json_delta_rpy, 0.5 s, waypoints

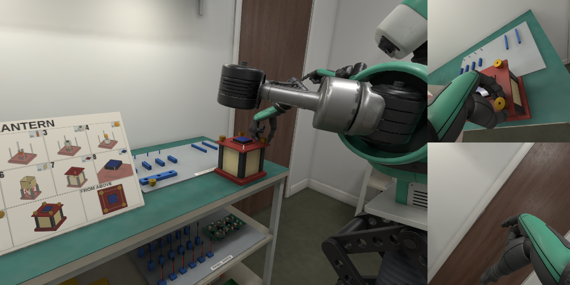R 564 -382 329, 65 0 -76, 76 -1 65, 72, tips 16 -12 123, 15 106 123, 6 44 74, -10 40 66, -21 39 59. L 473 52 156, -1 -2 -100, -94 -34 1, 24, tips 15 -27 125, 24 -64 125, 6 -67 125, -10 -40 66, -21 -39 59. Base. Camera -97 763 416, 74 -61 -30, -63 -78 4

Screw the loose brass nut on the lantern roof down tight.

{"right": {"position": {"x": 0.0, "y": -0.1, "z": 0.7}, "grip": 0.74, "thumb": {"thumb_x": 0.2, "thumb_y": 0.8, "thumb_z": 0.2}, "index": {"index_x": 0.5, "index_y": -0.8, "index_z": 0.9}, "middle": {"middle_x": 0.0, "middle_y": 0.0, "middle_z": -0.1}, "little": {"little_x": 0.2, "little_y": 0.1, "little_z": 0.0}}, "left": {"position": {"x": -0.3, "y": 0.5, "z": 0.9}, "rotation": {"roll": 1.0, "pitch": -0.1, "yaw": -9.8}, "grip": 0.06, "thumb": {"thumb_x": 0.4, "thumb_y": -5.8, "thumb_z": -0.9}, "index": {"index_x": -0.7, "index_y": 4.1, "index_z": 0.2}, "middle": {"middle_x": 0.0, "middle_y": 4.3, "middle_z": -0.4}, "ring": {"ring_x": -0.1, "ring_y": 0.1, "ring_z": 0.3}, "little": {"little_x": -0.2, "little_y": -0.5, "little_z": -0.2}}, "base": {"forward": 0.1, "left": 0.0, "turn_left": 0.0}}
